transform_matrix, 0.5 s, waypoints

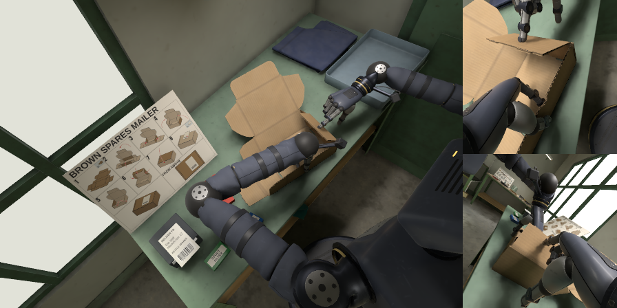R 490 -140 887, -5 53 -85, -10 84 53, 74, tips 15 -13 123, 16 108 123, 6 43 74, -10 40 66, -21 39 59. L 417 9 836, -26 8 -96, -87 41 27, 37, tips 18 -30 125, 24 -50 124, 0 -114 126, -8 -27 100, -20 -38 94. Camera 69 321 1712, 51 -11 -86, -43 -89 -14
right matrix: -0.994 -0.097 -0.049 0.490 -0.108 0.841 0.531 -0.140 -0.011 0.533 -0.846 0.887; gripper: 0.074; thumb: 0.015 -0.013 0.123; index: 0.016 0.108 0.123; middle: 0.006 0.043 0.074; ring: -0.010 0.040 0.066; little: -0.021 0.039 0.059
left matrix: -0.422 -0.869 -0.257 0.417 -0.906 0.415 0.085 0.009 0.033 0.269 -0.963 0.836; gripper: 0.037; thumb: 0.018 -0.030 0.125; index: 0.024 -0.050 0.124; middle: 0.000 -0.114 0.126; ring: -0.008 -0.027 0.100; little: -0.020 -0.038 0.094

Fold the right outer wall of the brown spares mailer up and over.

right matrix: -0.999 -0.040 -0.024 0.481 -0.047 0.845 0.532 -0.144 -0.002 0.532 -0.846 0.886; gripper: 0.073; index: 0.015 0.107 0.123
left matrix: -0.490 -0.816 -0.306 0.415 -0.871 0.477 0.122 0.009 0.046 0.326 -0.944 0.840; gripper: 0.022; thumb: 0.015 -0.040 0.122; index: 0.023 -0.044 0.122; middle: 0.002 -0.114 0.127; ring: -0.007 -0.025 0.097; little: -0.020 -0.039 0.094
